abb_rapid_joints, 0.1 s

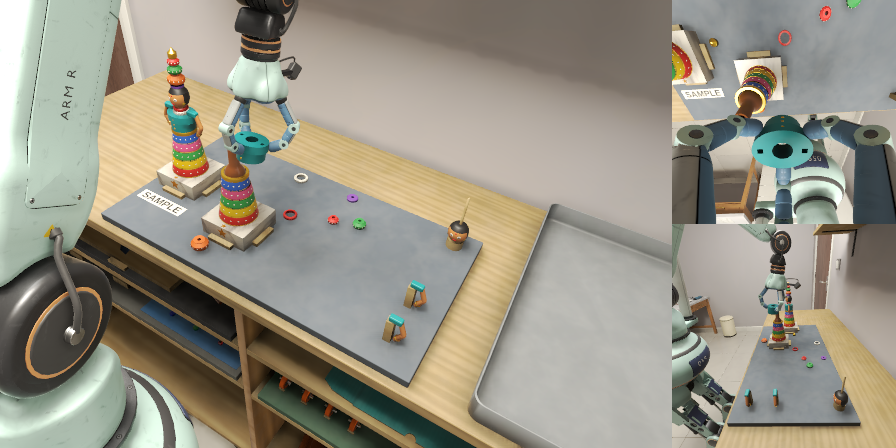R joints -11 18 101 1 64 134, 418 93 238, -18 1 -98, -54 -84 9, 50, tips 0 -34 139, 27 16 135, -30 17 136. Torso joints 286. Base. Camera -107 -354 678, 66 35 -67, 52 -85 7
MoveAbsJ [-11.1,17.6,101.2,1.1,64.1,134.0], vmax, fine, tool0;
g_MoveTo 50.4;
Set_thumb [0.0,-34.3,138.6];
Set_index [27.3,15.6,135.5];
Set_middle [-29.6,16.6,136.3];
Set_torso [286.2];
Set_base [0.0,0.0,0.0];

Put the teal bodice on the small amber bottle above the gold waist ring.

MoveAbsJ [-15.9,18.0,98.6,1.6,68.2,136.1], vmax, fine, tool0;
g_MoveTo 35.3;
Set_thumb [0.0,-26.4,135.8];
Set_index [15.5,12.0,130.5];
Set_middle [-15.7,10.5,129.8];
Set_base [-0.2,0.2,0.0];
